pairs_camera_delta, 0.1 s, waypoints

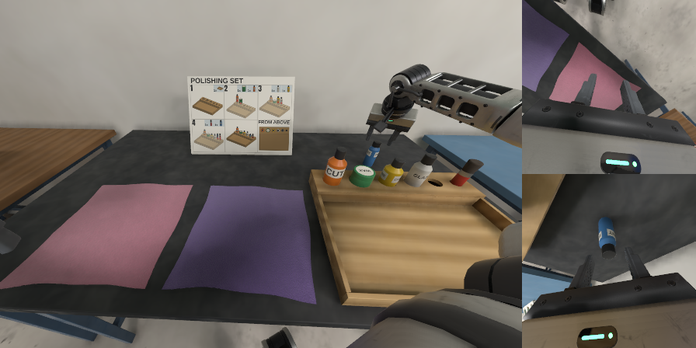R 406 -120 598, 22 50 84, -84 -34 43, 55. L -337 88 202, 0 78 63, -91 26 -32, 44. Base. Head -24 39. Camera 397, 0 -78 -63

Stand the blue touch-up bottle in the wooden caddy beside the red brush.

R: position x=+4 y=+8 z=+14 rotation rx=+0.2 ry=+0.5 rz=-0.1 grip=-40 | L: position x=+0 y=-1 z=+0 rotation rx=+0.2 ry=+0.4 rz=-0.6 | base forward=+0 left=+0 turn_left=+0.0 | head pan=+0.1 tilt=+0.0
